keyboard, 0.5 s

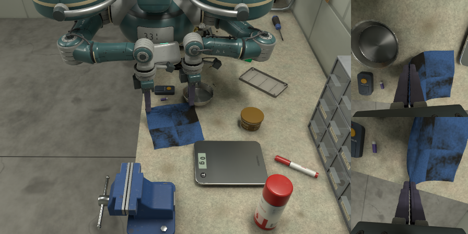R -93 767 819, 0 100 0, 21 0 -98, 2. L 56 766 851, 0 100 -1, 22 -1 -98, 2. Camera 1735, 0 71 71, 100 0 0

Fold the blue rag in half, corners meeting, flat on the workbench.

R> a3 r12 w13 x1 L> a3 r13 w12
